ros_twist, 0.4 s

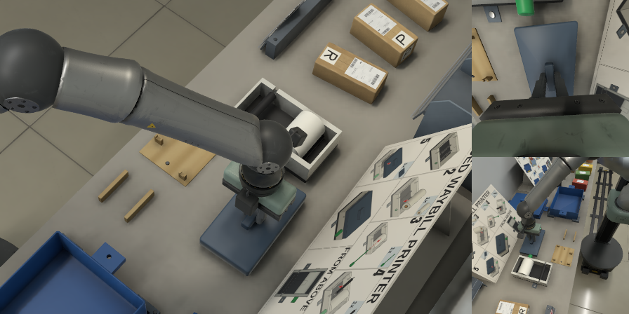R 409 -505 43, 0 0 -100, 5 -100 0, 16. Base. Camera -92 -783 1245, 41 27 -87, 62 -78 5

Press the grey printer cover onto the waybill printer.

twist: {linear: {x: 0.000, y: 0.000, z: 0.010}, angular: {x: 0.00, y: 0.00, z: -0.07}}
gripper: {position: 0.000}
cmd_vel: {linear: {x: 0.000, y: 0.000}, angular: {z: 0.000}}
